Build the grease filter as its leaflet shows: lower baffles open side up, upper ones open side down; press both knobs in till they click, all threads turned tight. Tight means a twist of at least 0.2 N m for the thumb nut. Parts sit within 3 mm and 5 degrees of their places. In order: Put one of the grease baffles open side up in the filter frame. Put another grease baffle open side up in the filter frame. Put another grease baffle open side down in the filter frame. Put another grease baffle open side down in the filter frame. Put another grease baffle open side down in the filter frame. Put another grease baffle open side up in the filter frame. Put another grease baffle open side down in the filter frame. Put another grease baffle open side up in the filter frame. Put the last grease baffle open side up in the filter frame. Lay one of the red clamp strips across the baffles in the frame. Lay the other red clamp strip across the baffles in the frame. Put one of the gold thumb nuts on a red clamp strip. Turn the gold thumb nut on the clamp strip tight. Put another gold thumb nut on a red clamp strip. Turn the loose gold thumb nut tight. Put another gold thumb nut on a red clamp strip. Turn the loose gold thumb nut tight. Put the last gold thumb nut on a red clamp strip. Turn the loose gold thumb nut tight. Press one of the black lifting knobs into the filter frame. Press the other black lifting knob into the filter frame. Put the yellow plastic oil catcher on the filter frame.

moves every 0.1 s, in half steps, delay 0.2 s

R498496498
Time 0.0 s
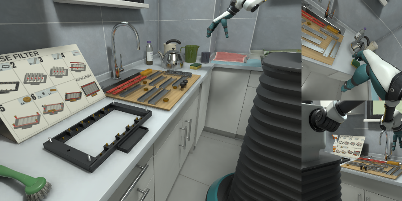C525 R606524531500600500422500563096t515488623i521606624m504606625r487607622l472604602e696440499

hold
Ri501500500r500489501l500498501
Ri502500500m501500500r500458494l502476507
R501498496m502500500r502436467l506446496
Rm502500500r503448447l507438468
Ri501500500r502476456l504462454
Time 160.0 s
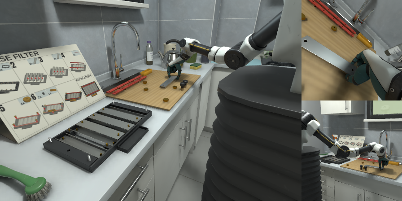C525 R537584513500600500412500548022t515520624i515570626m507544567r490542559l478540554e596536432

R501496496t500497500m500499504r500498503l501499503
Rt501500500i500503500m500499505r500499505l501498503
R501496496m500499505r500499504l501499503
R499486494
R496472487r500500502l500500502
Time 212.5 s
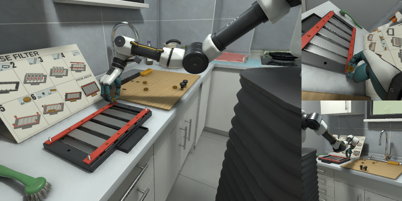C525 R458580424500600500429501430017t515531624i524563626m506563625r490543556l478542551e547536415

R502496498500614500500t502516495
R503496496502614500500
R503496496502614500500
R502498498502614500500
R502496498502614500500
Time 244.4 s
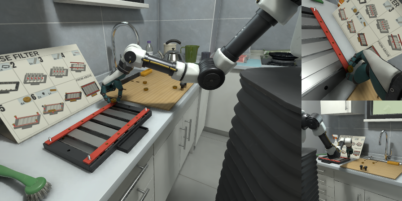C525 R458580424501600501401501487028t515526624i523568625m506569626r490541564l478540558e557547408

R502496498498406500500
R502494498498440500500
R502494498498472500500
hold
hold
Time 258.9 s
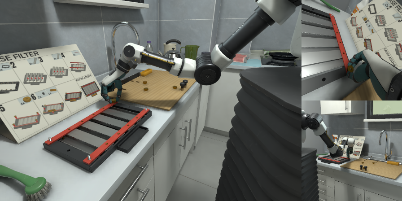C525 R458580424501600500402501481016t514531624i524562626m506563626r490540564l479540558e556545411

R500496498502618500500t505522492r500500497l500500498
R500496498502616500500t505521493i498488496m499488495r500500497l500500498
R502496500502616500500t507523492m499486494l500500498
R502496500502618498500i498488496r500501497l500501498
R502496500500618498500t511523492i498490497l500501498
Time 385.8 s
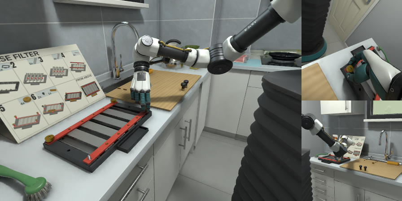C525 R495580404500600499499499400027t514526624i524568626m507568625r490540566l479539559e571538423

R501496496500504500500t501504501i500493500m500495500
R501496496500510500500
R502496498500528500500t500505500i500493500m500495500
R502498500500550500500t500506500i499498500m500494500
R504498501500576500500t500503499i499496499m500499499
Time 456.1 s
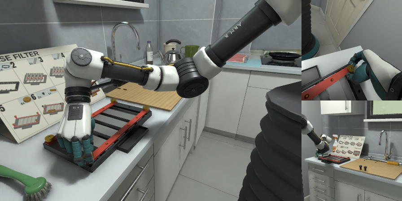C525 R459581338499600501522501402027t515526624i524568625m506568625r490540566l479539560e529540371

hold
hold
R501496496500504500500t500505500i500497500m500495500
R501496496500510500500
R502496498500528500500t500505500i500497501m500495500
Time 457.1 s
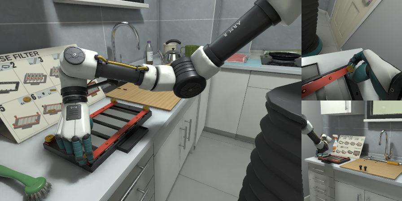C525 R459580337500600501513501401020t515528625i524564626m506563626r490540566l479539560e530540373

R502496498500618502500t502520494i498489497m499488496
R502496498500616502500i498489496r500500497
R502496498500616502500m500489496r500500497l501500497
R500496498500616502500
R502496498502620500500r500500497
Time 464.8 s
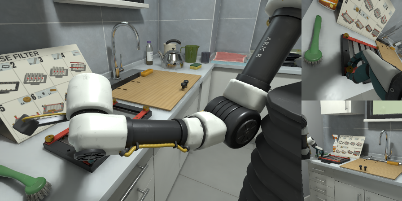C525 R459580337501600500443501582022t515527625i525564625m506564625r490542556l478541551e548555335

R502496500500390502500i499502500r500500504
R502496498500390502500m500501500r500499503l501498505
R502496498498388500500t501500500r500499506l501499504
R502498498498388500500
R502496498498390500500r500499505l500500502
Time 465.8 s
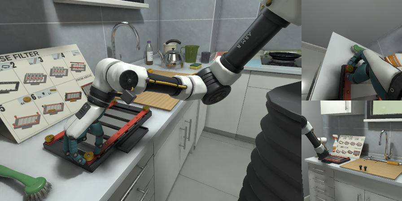C525 R459580337500600502430501428028t515526625i524568626m506568625r490540565l478539557e548548380

R500496498498390500500
R501494496498390498500
R503494496498396498500
R503492496498428498500
R504494499500466498500
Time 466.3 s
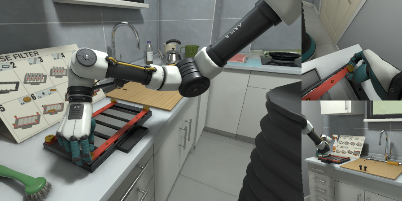C525 R459580338499600501512501401028t515526625i524568626m506568625r490540566l478539559e531541373

hold
hold
R502496498
R503498496500502500500t500506500i500494500m500495500
R503498496500504500500
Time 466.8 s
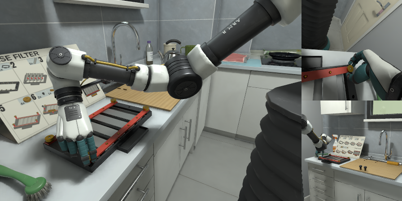C525 R459580337499600500543500410028t515526625i524568626m506568625r490540566l478539559e524537365

R504498499500518500500i500494500m500495500
R504496501500538500500t500500499i500499500m500495500
R504498501500566500500t500506498i499496499m500498499
R504498501500594500500t502515495i498493497m499494497r500500497l501500498
R504498501500610500500t503523493i498489496m499490495
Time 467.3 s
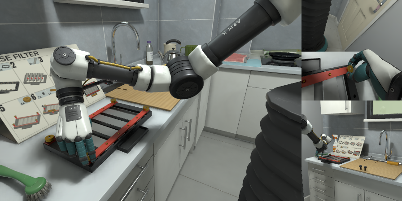C525 R459580337500600500533500405020t515529625i524563626m507564626r490540566l478539559e526539368

R504496499500618502500t503523492i498488496m499489495r500500497l501501497
R504496499500618502500t503521493r500500497
R503496496500620502500r500500497l500500498
R503496496500620502500r500500497l500500498
R501496496500620502500r500500497l500500498
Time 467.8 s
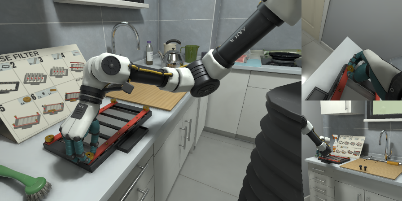C525 R459580337501600501450501413016t514532624i524563625m506564625r490540562l479540556e544545382

R500496498502620502500
R500496498502622500500t506521492r500501497l500501498
R500496498502622500500
R498496500502620500500
R500496498504598501500t510521493r499501499l500501498
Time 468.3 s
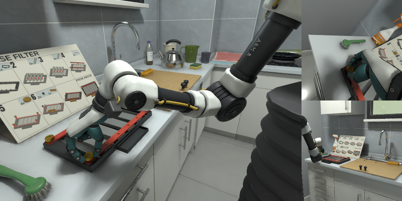C525 R459580337501600499400501493016t511532624i524562625m506564625r490540559l479540553e556557361

R500496498504556501500
R502496500502520500500t512521493r499501499
Rt513522493r500502499
hold
Rt511517495i498492497m500492497r500501500
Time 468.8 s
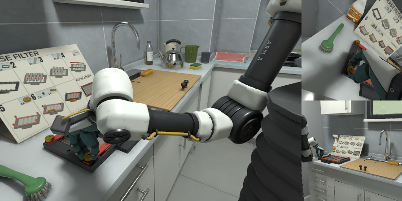C525 R459580336500600500415500553015t509532623i524561625m506563625r490542556l478542551e554558342

R502494498500498498500t503506499i499497499m500498499r500499500
R502494498500492498500t499499500i500501500m500501500
R502494498500474500500t500497500i500503500m500503500
R502496500500450502500t500496500i500504500m500505500
R504496501500422500500m500504500
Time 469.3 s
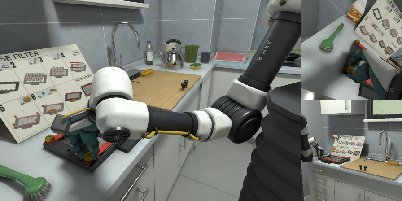C525 R459580336501600500414501551017t509531624i525562625m506564625r490542556l478542551e554558342

R504496501500408500500t501497500i500503500m500501500r500499502l500499501
R504496499500432500500t503498500i499502500r500499504l500500503
R502496498500468502500t505499500l500499503
Rm501500500r500499506l501498506
Rl501499503
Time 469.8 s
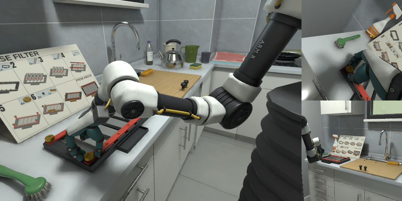C525 R459580337501600501400501499026t510526624i525567625m506568625r490541558l478541552e556558358

Rt502500500r500499504
R502498500t501503500i500495500m500496500r500500503l500499503
R502500498
R502500498t501503501i500495500m500496500
Rt500503501i500499500m500501500
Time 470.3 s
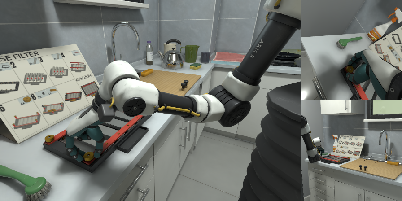C525 R459580337500600501400500496025t514526624i524567625m507567625r490540564l479540557e556558359

Rt500499500i500499500m500499500
Rt501513496i499492498m499493498r500500499l501501499
Rt503526490i498486495m499486494r500500497l501501497
Rt502522492i498488496m499489495
Rt502524491i497487495m500488495r500500497
Rr500500497l500500498
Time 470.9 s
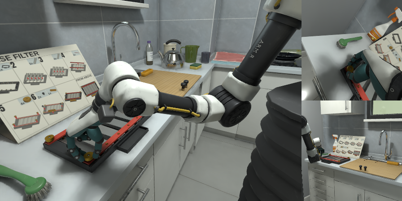C525 R459580337500600501400500496017t515531624i524562625m506563625r490540565l479539558e556558359

Rl500500498
Rr500500497l500501498
hold
Rr500501497l500501498
hold
hold
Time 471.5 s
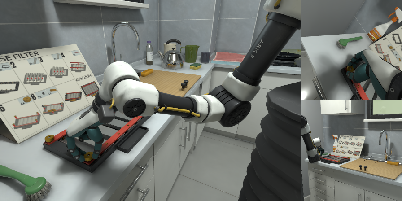C525 R459580336500600501400500496017t515531624i523562625m506563625r490540560l479541554e556558359

Rr500501498l500501498
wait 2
R502498498500506500500t501523491r499501499
R502498498500514500500
R502496498500520500500
R502496498500522500500
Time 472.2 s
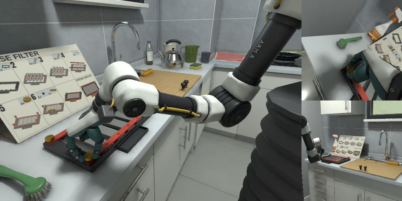C525 R459580336500600501400500497017t515531624i523562625m506563625r490542556l478542551e556558359

R502498498500522500500
R502498498500520500500
R502496500500520500500
R502496500500522500500t505524490m499487494r500501500
R502496500500522500500t507528488i498486495m499485493
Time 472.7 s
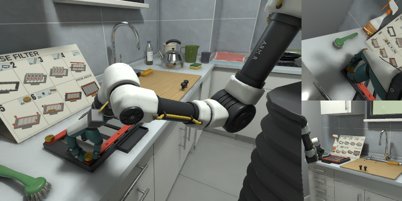C525 R459580336500600500401500514016t512531623i523562625m506564625r490542556l478542551e556559353

R502496500502522498500t508531486i498484494m499483492
R502496500502520500500t509533485i497483494m500482492
R502496500500522500500
R502496500500522500500m499482491
R502496500500522500500t511533484
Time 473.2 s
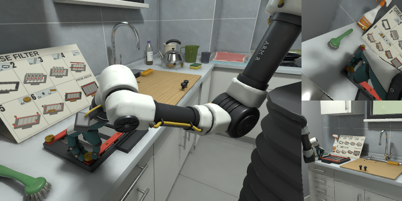C525 R459580336500600500405500531015t511532623i524560625m506563625r490543556l478542551e556559348

R504496501500522500500
R504496501500522500500
R504496503500522498500t514533485
R504496503502520498500
R504496503502514500500
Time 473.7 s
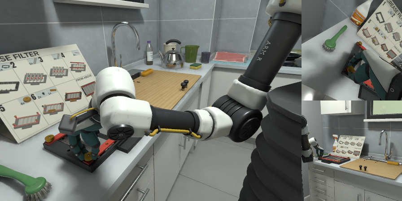C525 R459580336500600500412500547015t509532623i524560625m507564625r490543556l478542551e555558343

Rt516533484m499481490
R504496503500504500500
hold
hold
R504496501500498500500t509518494i498492497m498490496
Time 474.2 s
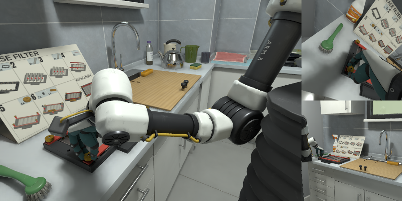C525 R459580336500600500416500555015t509532623i524560625m508564625r490543556l478542551e554558341

R504494501500492500500t499500500i500499500m499500500
R504494501500474500500t500498500i500502500m500502500
R504494501500452498500t500496500i500504500m501504500
R504496501500432500500t503495500i500506500m500505500r500499502l500499501
R504496501500424500500t504495501i499506500r500497503l501497503
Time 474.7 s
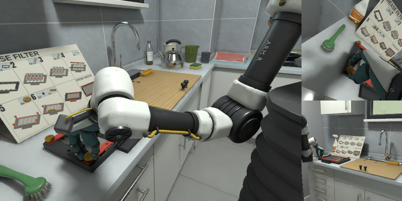C525 R459580336500600500411500546019t509530623i524562625m508566625r490543556l478542551e554558343

R504496499500444500500t504497501m498500500r500499505l500499504
Rt503499501i499502500r500499503l500499503
Rt502501500r500500502l500501504
Ri500499500r500501504l501499504
Rt501501500r500500504l501499504
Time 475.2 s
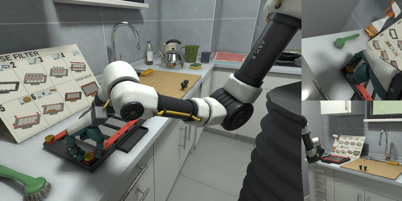C525 R459580337501600501400501507029t513525624i523569625m506569625r490541561l478540555e556558355

R500498500t501504500i500495500m500496500r500499504
R500500500
Rt501504500i500495500m500496500
Rt500503500i500495500m500500501r500500501
Rt501505499i500497499m500497499
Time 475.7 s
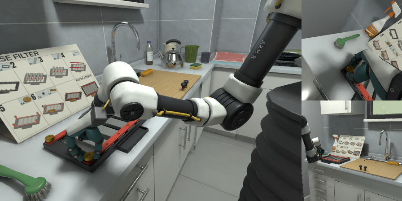C525 R459580336501600500400501507022t515529624i523565625m506565625r490540565l479539559e556558356

Rt502519494i499491497m499490496r500501498l500500498
Rt503526490i498487495m499486494r500500497l501500497
hold
Rt502525490i498486495r500500497l501501497
Rt502526490m500487494r500500497
Ri497486495m500486494l500500498
Rt502527489i497486495r500500497l500500498
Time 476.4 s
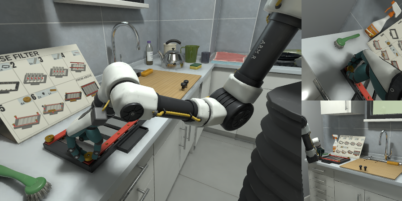C525 R459580336501600500400501507016t516532623i524562625m505563625r490540563l479539556e556558356

Rt502528488l500500498
Rt503529488i497485495m500486494r500501497l500501498
Rm500485493l500501498
Rt503530487i497484494r500501498
Rt503531486m500484493l500501499
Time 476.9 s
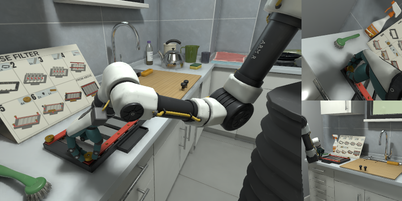C525 R459580336501600500400501507016t516532624i524562625m505563625r490541558l479540553e556558356

R500498500500504500500t503532486r500501499l500501499
R500496498500510502500t503532485i496484493
R500496498500516500500t503533484i496483493m500484492r499501499
R502496498500516500500t503535483m500483492r499501499
R502496500500516500500
R502496500500516500500
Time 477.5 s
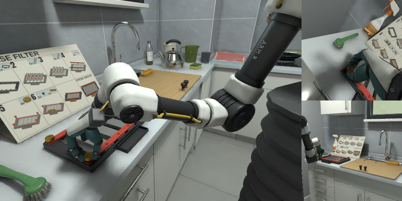C525 R459580336500600500401500512015t515532624i524561625m506563625r490542556l478542551e556559354

R502498498500516500500
R502498498502516500500
R502496500502516500500
R502496500500516500500t507535483
R502496500500516500500
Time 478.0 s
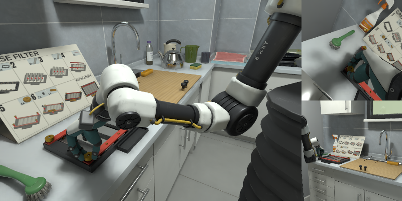C525 R459580336500600500403500525016t513532624i524561625m507563625r490543556l478542551e556559350

R502496500500516500500
R502496500500516500500
R502496500500516500500t510535483i497483493m498481491
R502496500500516500500
R502496500502516500500
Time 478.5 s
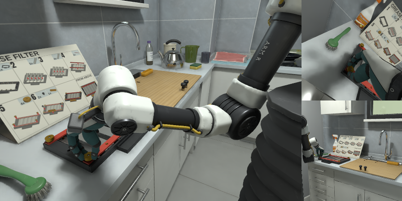C525 R459580336501600500407501537015t511532623i524560625m507564625r490543556l478542551e555559346

R502496500502516500500
R502496500500516500500t512535483
R502496500500518500500
R502496500500516500500t514535483m498480490
R502496500500512500500
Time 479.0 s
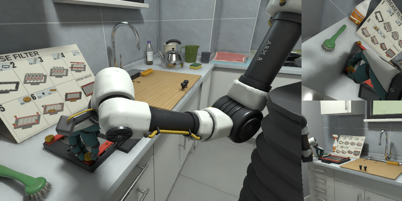C525 R459580336500600500413500549014t510532623i525559625m507564625r490543556l478542551e554558343

hold
Rt516535482
hold
Ri495483492m501482491
R500496500t509519494i497491497m501491496
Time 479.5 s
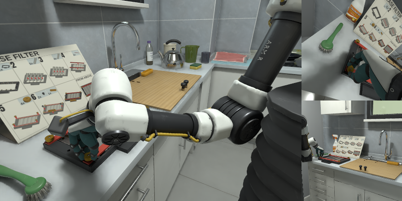C525 R459581336501600500416501555013t510533623i525559625m504562624r490543556l478542551e553558341

Rt499500500i500499500m500500501
Rt500498500i500502500m500502500
Rt500496500i500504500m499504500
Rt503494500i500506500m500506500r500499502l500499501
Rt505494500i499507500m501506500r501497503l501497503
Rt505497501i498504500m502502500r500498506l501498505
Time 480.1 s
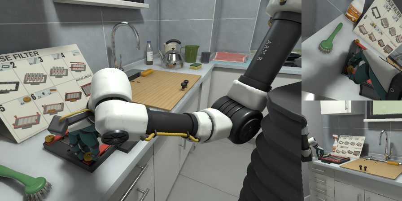C525 R459580336500600500417500555021t509529623i526563625m503565625r490543556l478542551e553558341

Rr500499504
Rr500500503l500500502
Rm501499500r500500502l500501503
Rr500500502
Rr500500502
Rr500500502l500500501
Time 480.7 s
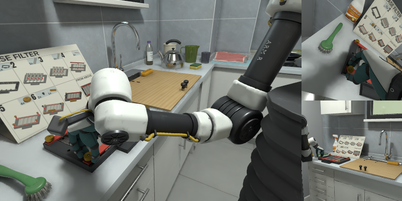C525 R459580336500600500417500555029t515525624i524568625m506569625r490540562l478539556e553558341

R502494498t500496500i500505500m500505500r500500502
R502476498r500500502l500499501
R502456502
R493442521500496500500
R484446546500492500500l501500501
R474462575500486500500
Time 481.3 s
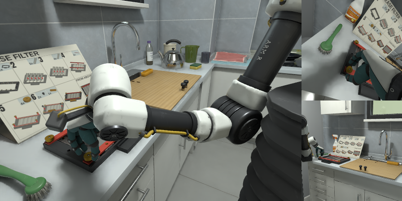C525 R459577336500600500417500555037t515521624i524573625m506573625r490540566l478539559e552558341

R467482592500482500500
R464494602500480500500
R461496606500480500500
R462494604500482500500
R464494604500482500500
